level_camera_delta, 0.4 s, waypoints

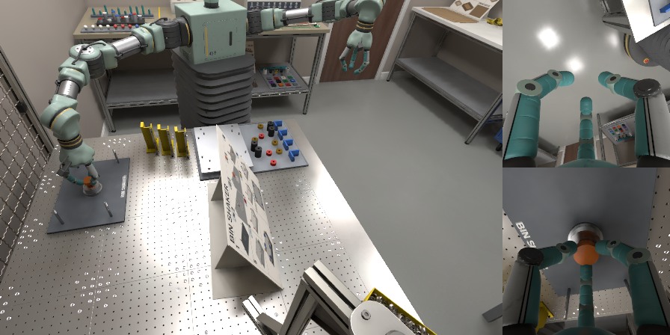R -503 698 645, -2 100 -1, -88 -1 47, 28, tips 0 -22 146, 19 11 147, -19 11 146. L 441 471 1115, 0 100 0, -98 0 -22, 37, tips 0 27 146, 23 -13 147, -23 -13 146. Base. Camera 767, 4 69 72, 100 -6 0

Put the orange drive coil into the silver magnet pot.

R500514500500500500486t500513494i484491491m517491492 L500500500500500500501i499501500m500500500 B500500500
